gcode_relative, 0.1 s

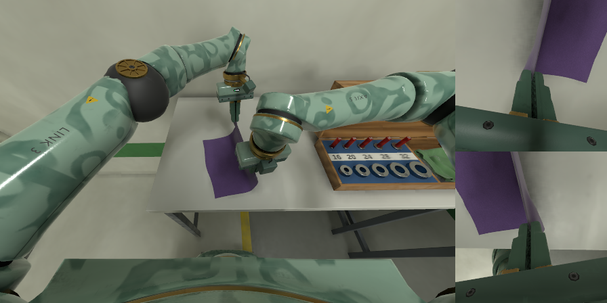R 357 -73 107, 13 3 -99, 23 -97 0, 2. L 563 -26 107, -21 -4 -98, -22 98 1, 3. Base. Head 0 54. Camera 149 0 479, 58 0 -81, 0 -100 0

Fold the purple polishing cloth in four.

T1 G91 G1 X-1.2 Y3.2 Z-1.0 A-0.2 B0.1 C0.1 S3.2
T2 G91 G1 X-1.1 Y2.8 Z-1.3 A0.0 B0.0 C0.0 S3.2
